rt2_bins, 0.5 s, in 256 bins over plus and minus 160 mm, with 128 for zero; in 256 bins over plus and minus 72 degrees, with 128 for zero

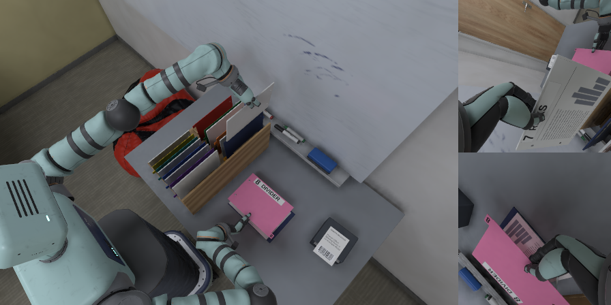R 481 -190 822, 100 1 -3, -3 -7 -100, 0, tips 14 34 104, 18 43 106, 5 42 105. L 684 -4 1159, 40 0 -92, 1 100 0, 0, tips 13 -33 104, 17 -44 105, 3 -45 104. Base. Camera 308 -381 1872, 26 37 -89, 73 -68 -8

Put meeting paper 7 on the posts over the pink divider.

0 129 128 126 128 128 128 255 128 128 128 128 128 128 128 128 128 128 128 128 128 128 128 255 128 128 128 128 128 128 128 128 128 128 128 128
